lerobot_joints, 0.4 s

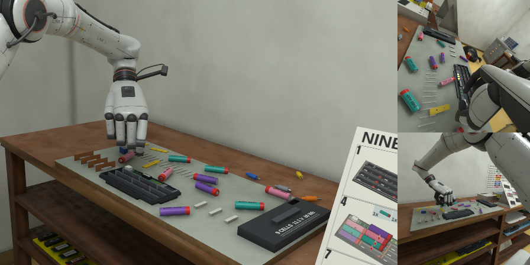R joints -20 37 72 -67 128 104, 609 95 66, 3 -3 -100, -62 -79 1, 10, tips 25 44 155, 25 89 157, 9 62 105, -14 57 94, -30 55 85. Torso joints 372. Base. Camera -110 -701 437, 74 61 -28, 64 -76 5
{"j1.pos": -20.0, "j2.pos": 36.9, "j3.pos": 72.0, "j4.pos": -66.8, "j5.pos": 128.1, "j6.pos": 104.4, "grip.pos": 7, "thumb_x.pos": 24.5, "thumb_y.pos": 44.0, "thumb_z.pos": 154.7, "index_x.pos": 25.1, "index_y.pos": 89.2, "index_z.pos": 156.6, "middle_x.pos": 8.9, "middle_y.pos": 61.5, "middle_z.pos": 105.0, "ring_x.pos": -13.9, "ring_y.pos": 56.8, "ring_z.pos": 93.8, "little_x.pos": -30.0, "little_y.pos": 55.3, "little_z.pos": 84.7, "t1.pos": 372.3, "forward.pos": 0.0, "left.pos": 0.0, "turn_left.pos": 0.0}

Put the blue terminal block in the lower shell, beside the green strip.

{"j1.pos": -26.1, "j2.pos": 31.2, "j3.pos": 80.5, "j4.pos": -66.1, "j5.pos": 107.1, "j6.pos": 93.7, "grip.pos": 7, "thumb_x.pos": 24.6, "thumb_y.pos": 43.7, "thumb_z.pos": 154.7, "index_x.pos": 25.1, "index_y.pos": 89.0, "index_z.pos": 156.5, "middle_x.pos": 8.8, "middle_y.pos": 61.6, "middle_z.pos": 105.2, "ring_x.pos": -14.0, "ring_y.pos": 56.8, "ring_z.pos": 93.7, "little_x.pos": -29.7, "little_y.pos": 55.2, "little_z.pos": 84.7, "t1.pos": 372.3, "forward.pos": 0.0, "left.pos": 0.0, "turn_left.pos": 0.0}
